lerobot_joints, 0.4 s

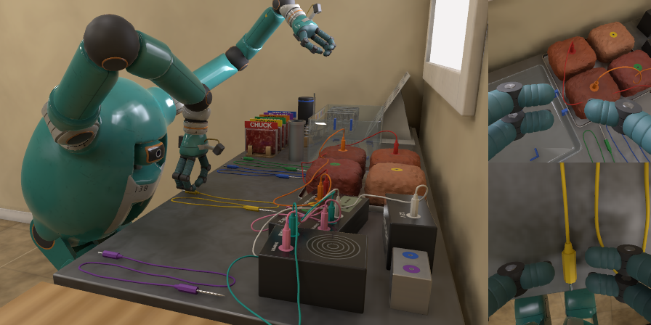R joints 150 62 -108 134 -66 66 6, 338 -103 16, -7 -3 -100, -11 -99 4, 22, tips 0 -20 130, 12 19 130, -12 20 130. L joints 145 92 -75 89 -72 75 -83, 598 289 349, 66 -35 -67, -47 -88 0, 22, tips 0 20 130, 12 -19 131, -12 -20 131. Torso joints 353. Base. Camera 803 -980 346, -34 91 -26, 94 34 -1
{"right_j1.pos": 150.1, "right_j2.pos": 62.4, "right_j3.pos": -107.7, "right_j4.pos": 133.5, "right_j5.pos": -65.6, "right_j6.pos": 65.9, "right_j7.pos": 5.8, "right_grip.pos": 18, "right_thumb_x.pos": 0.0, "right_thumb_y.pos": -20.1, "right_thumb_z.pos": 129.6, "right_index_x.pos": 11.5, "right_index_y.pos": 19.4, "right_index_z.pos": 130.4, "right_middle_x.pos": -11.5, "right_middle_y.pos": 19.5, "right_middle_z.pos": 130.3, "left_j1.pos": 144.8, "left_j2.pos": 91.9, "left_j3.pos": -74.7, "left_j4.pos": 88.7, "left_j5.pos": -71.9, "left_j6.pos": 75.2, "left_j7.pos": -83.2, "left_grip.pos": 18, "left_thumb_x.pos": 0.0, "left_thumb_y.pos": 20.1, "left_thumb_z.pos": 129.6, "left_index_x.pos": 11.5, "left_index_y.pos": -19.2, "left_index_z.pos": 130.5, "left_middle_x.pos": -11.5, "left_middle_y.pos": -19.6, "left_middle_z.pos": 130.9, "t1.pos": 352.9, "forward.pos": 0.0, "left.pos": 0.0, "turn_left.pos": 0.0}

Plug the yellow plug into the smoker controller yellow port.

{"right_j1.pos": 149.3, "right_j2.pos": 62.0, "right_j3.pos": -108.3, "right_j4.pos": 134.2, "right_j5.pos": -67.2, "right_j6.pos": 64.9, "right_j7.pos": 7.3, "right_grip.pos": 18, "right_thumb_x.pos": 0.0, "right_thumb_y.pos": -20.5, "right_thumb_z.pos": 129.2, "right_index_x.pos": 11.5, "right_index_y.pos": 19.6, "right_index_z.pos": 130.4, "right_middle_x.pos": -11.5, "right_middle_y.pos": 19.3, "right_middle_z.pos": 130.2, "left_j1.pos": 144.8, "left_j2.pos": 91.9, "left_j3.pos": -74.7, "left_j4.pos": 88.7, "left_j5.pos": -71.9, "left_j6.pos": 75.2, "left_j7.pos": -83.2, "left_grip.pos": 17, "left_thumb_x.pos": 0.0, "left_thumb_y.pos": 20.6, "left_thumb_z.pos": 129.4, "left_index_x.pos": 11.5, "left_index_y.pos": -19.9, "left_index_z.pos": 130.7, "left_middle_x.pos": -11.5, "left_middle_y.pos": -19.2, "left_middle_z.pos": 130.3, "t1.pos": 352.9, "forward.pos": 0.0, "left.pos": -0.2, "turn_left.pos": 0.0}
